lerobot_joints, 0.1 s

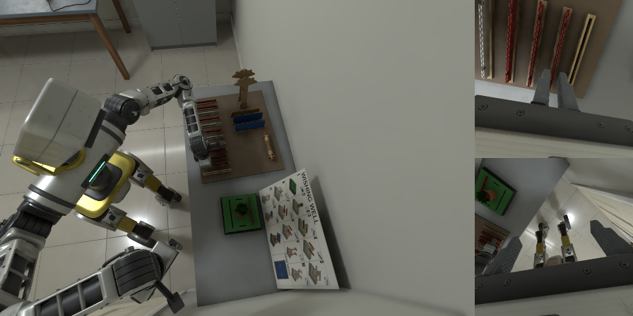R joints 132 28 -106 80 -55 101 -125, 450 -143 449, 0 0 -100, -10 -100 0, 110. L joints 13 64 -38 128 47 -89 86, 322 293 58, 12 9 -99, 59 -81 0, 13. Torso joints 461. Base. Camera 584 -62 1123, -13 38 -92, 91 42 4
{"right_j1.pos": 131.6, "right_j2.pos": 28.3, "right_j3.pos": -106.1, "right_j4.pos": 79.9, "right_j5.pos": -55.5, "right_j6.pos": 101.3, "right_j7.pos": -124.7, "right_grip.pos": 100, "left_j1.pos": 13.2, "left_j2.pos": 63.6, "left_j3.pos": -37.7, "left_j4.pos": 128.0, "left_j5.pos": 47.3, "left_j6.pos": -88.8, "left_j7.pos": 86.4, "left_grip.pos": 12, "t1.pos": 460.7, "forward.pos": 0.0, "left.pos": 0.0, "turn_left.pos": 0.0}

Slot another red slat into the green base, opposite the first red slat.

{"right_j1.pos": 131.6, "right_j2.pos": 28.3, "right_j3.pos": -106.1, "right_j4.pos": 79.9, "right_j5.pos": -55.5, "right_j6.pos": 101.3, "right_j7.pos": -124.7, "right_grip.pos": 100, "left_j1.pos": 11.8, "left_j2.pos": 62.2, "left_j3.pos": -39.1, "left_j4.pos": 125.6, "left_j5.pos": 44.6, "left_j6.pos": -86.6, "left_j7.pos": 85.8, "left_grip.pos": 12, "t1.pos": 460.7, "forward.pos": -0.3, "left.pos": 0.0, "turn_left.pos": 0.0}
